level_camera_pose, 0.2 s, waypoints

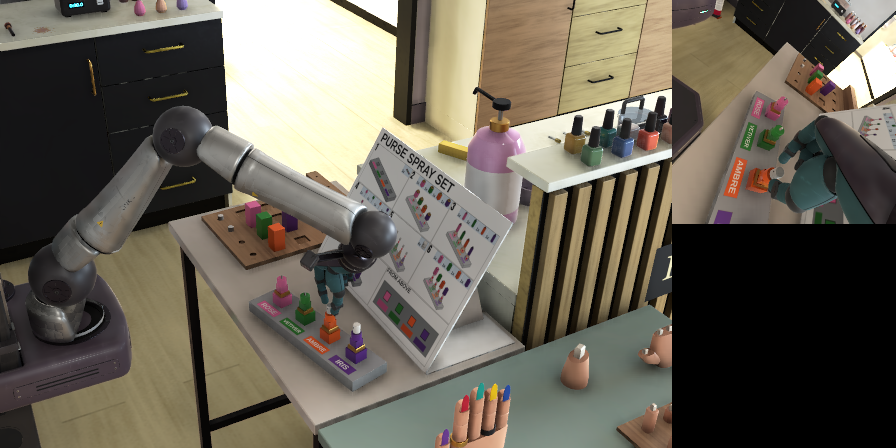R -7 928 1272, -2 100 1, -47 -1 88, 11, tips 15 28 124, 15 65 125, 7 43 72, -10 41 63, -21 39 58. Base. Camera 1033, 0 51 86, 100 -1 0
R498732568498600501453499588011t500500500i500500500m500500500r500500500l500500500 B500500500

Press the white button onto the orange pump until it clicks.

R499730568498600501453499588010i500499500m500501502r500500502l500500501
